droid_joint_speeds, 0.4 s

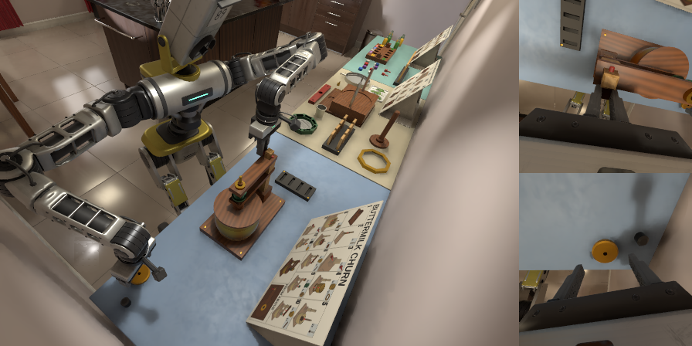R joints 98 71 -111 100 -90 88 1, 380 -403 845, -18 -10 -98, 47 -89 0, 80. L joints 124 26 -104 108 -61 84 89, 369 64 1031, 1 1 -100, 23 -97 0, 15. Torso joints 357. Base. Camera 749 -394 1581, -42 52 -74, 68 72 12

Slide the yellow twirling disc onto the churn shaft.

[0.00, 0.00, 0.00, 0.00, 0.00, 0.00, 0.00, 0.27, -0.02, 0.00, -0.01, -0.07, -0.02, 0.02, -0.07, 1.00, 0.000, 0.000, 0.000, 0.000]
